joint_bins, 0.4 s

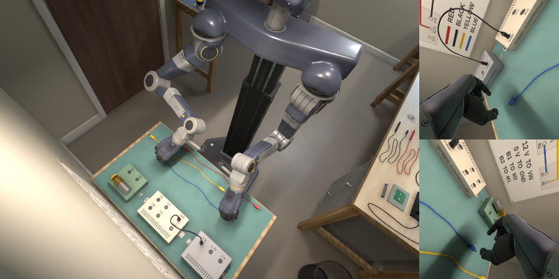R joints 47 44 -107 109 -3 -101 59, 420 -185 895, -3 -44 -90, 100 -9 1, 20, tips 16 22 124, 15 72 126, 6 43 74, -10 40 66, -21 39 60. L joints -17 2 2 107 -27 -73 -2, 463 202 896, 7 44 -89, -99 14 -1, 20, tips 15 -22 124, 15 -72 126, 6 -43 74, -10 -41 66, -21 -39 59. Torso joints 651. Base. Camera 704 167 1819, -45 -22 -87, -56 82 8

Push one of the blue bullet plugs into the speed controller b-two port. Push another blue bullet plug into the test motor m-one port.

110 126 106 90 108 113 127 54 128 128 128 128 128 128 128 128 128 128 128 128 128 128 128 111 124 110 89 57 137 167 55 128 128 128 128 128 128 128 128 128 128 128 128 128 128 128 128 128 128 128
